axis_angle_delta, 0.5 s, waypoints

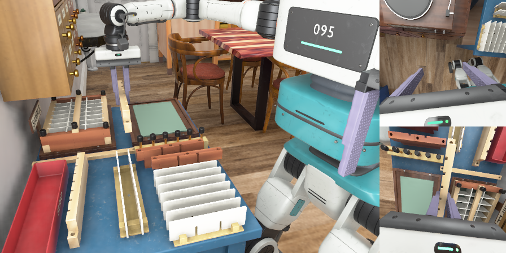R 431 -477 888, 1 0 -100, 97 -22 1, 20. L 330 290 1029, 0 0 -100, 0 -100 0, 128. Base. Camera 676 406 1263, -43 -77 -47, -87 49 0

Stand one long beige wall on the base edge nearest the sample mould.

right position: -5.8 -9.5 -3.0; rotation: -0.82 0.47 -0.32 0.3; gripper: 0.9
left position: 0.0 0.0 0.0; rotation: 0.90 -0.42 -0.10 0.1
base: 0.0 0.0 0.0
